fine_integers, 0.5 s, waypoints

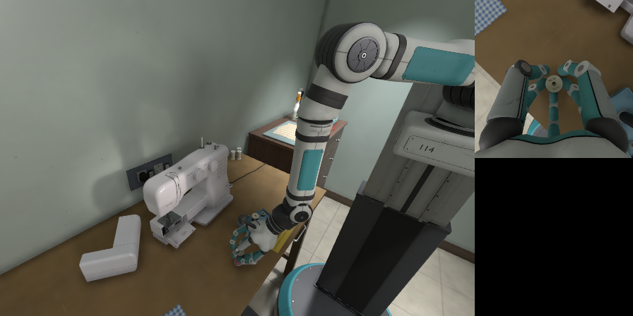R 422 -378 60, 42 -45 -79, -87 5 -50, 36, tips 0 -25 147, 23 -8 147, 12 15 148, -21 28 147, -18 -7 148. Camera 805 -138 676, -70 -51 -50, -62 78 7
42201,-37788,5970,-18798,22501,-10071,3603,0,-2460,14690,2346,-752,14669,1193,1483,14816,-2051,2762,14661,-1783,-652,14773

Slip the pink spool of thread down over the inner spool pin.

42221,-37783,11945,-18795,22501,-10075,2133,0,-2453,14691,2311,-745,14655,313,971,14415,-2040,2763,14655,-982,-115,14370
